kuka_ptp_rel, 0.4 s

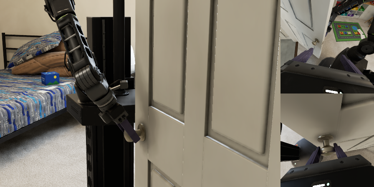R joints 10 21 -3 117 21 48 62, 448 -146 879, 0 57 -82, 100 2 1, 52. L joints -11 -43 5 131 17 73 127, 266 90 1171, 24 -60 -76, -90 -43 5, 110. Torso joints 528. Camera 1578 -642 1311, -88 41 -22, 42 91 1

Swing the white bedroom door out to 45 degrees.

R: PTP_REL {A1 0.28, A2 -0.28, A3 -0.19, A4 -0.33, A5 0.05, A6 0.74, A7 -0.24}
R: GRIP(94.1)
L: PTP_REL {A1 0.00, A2 0.08, A3 0.00, A4 -0.05, A5 0.00, A6 -0.02, A7 0.00}
